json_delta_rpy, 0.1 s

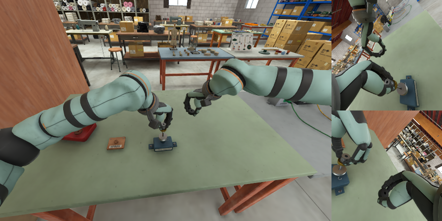R 554 -168 134, 0 0 -100, 91 42 0, 19, tips 12 23 104, 20 54 105, 5 55 105. L 500 -52 122, 0 0 -100, -64 77 0, 9, tips 12 -28 105, 20 -49 106, 5 -51 105. Base. Camera 197 -13 443, 76 -11 -64, -13 -99 3

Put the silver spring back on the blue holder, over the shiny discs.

{"right": {"grip": 0.05}, "left": {"position": {"x": -0.5, "y": 0.5, "z": -4.8}, "grip": 0.00}}
